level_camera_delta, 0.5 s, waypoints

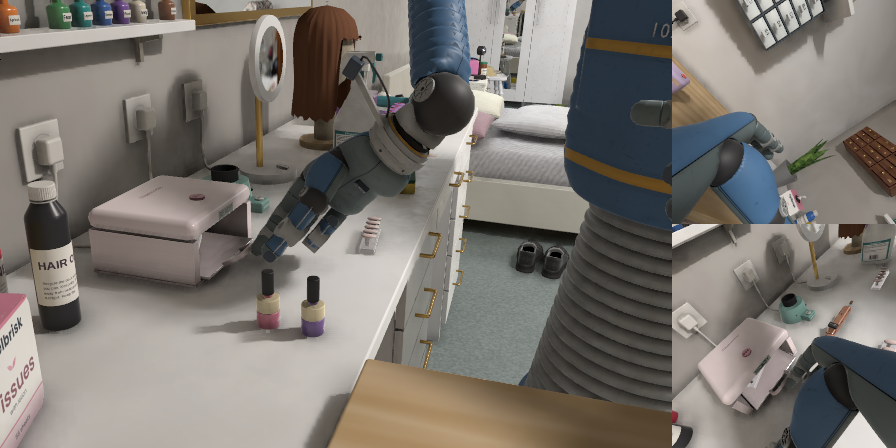R -88 352 840, -65 65 -41, -23 34 91, 73, tips 27 7 198, 27 142 200, 11 70 119, -19 65 106. L 318 119 578, -97 -1 25, 25 1 97, 154, tips 26 17 196, 37 -167 199, 7 -168 200, -22 -169 194. Camera 1169, 1 35 93, 100 -2 0

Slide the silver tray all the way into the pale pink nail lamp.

R498500500502500501501i500500500m500500500r500500499 L500500500500500500500
